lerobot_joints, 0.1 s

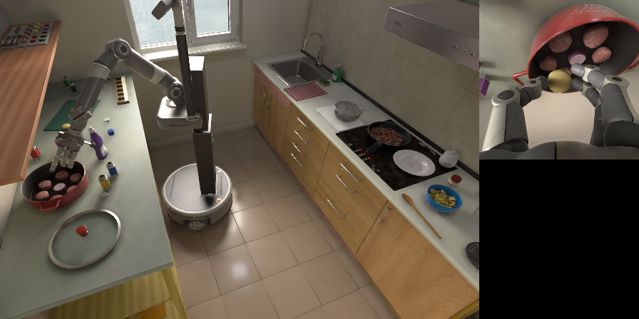R joints -26 36 35 94 -73 46 -12, 556 511 136, 50 21 -84, -13 98 16, 44, tips 0 -33 175, 30 30 177, 0 34 178, -30 107 171. Torso joints 801. Base. Camera -294 1589 1122, -3 -73 -68, -100 4 0
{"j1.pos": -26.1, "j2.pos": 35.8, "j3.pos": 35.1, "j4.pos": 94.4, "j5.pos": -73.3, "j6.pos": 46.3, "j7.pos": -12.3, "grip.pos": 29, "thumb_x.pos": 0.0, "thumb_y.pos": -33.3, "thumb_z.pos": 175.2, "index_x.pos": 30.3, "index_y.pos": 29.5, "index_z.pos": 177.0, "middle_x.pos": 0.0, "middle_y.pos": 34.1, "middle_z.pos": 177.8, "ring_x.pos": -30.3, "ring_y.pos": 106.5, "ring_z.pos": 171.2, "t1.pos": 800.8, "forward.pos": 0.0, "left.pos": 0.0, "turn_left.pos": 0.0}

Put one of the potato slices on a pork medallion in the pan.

{"j1.pos": -29.8, "j2.pos": 37.1, "j3.pos": 32.7, "j4.pos": 94.2, "j5.pos": -76.9, "j6.pos": 44.8, "j7.pos": -4.6, "grip.pos": 19, "thumb_x.pos": 0.0, "thumb_y.pos": -29.6, "thumb_z.pos": 174.3, "index_x.pos": 30.3, "index_y.pos": 29.9, "index_z.pos": 177.1, "middle_x.pos": 0.0, "middle_y.pos": 30.3, "middle_z.pos": 177.5, "ring_x.pos": -30.3, "ring_y.pos": 111.7, "ring_z.pos": 167.9, "t1.pos": 800.8, "forward.pos": 0.1, "left.pos": 0.0, "turn_left.pos": 0.0}
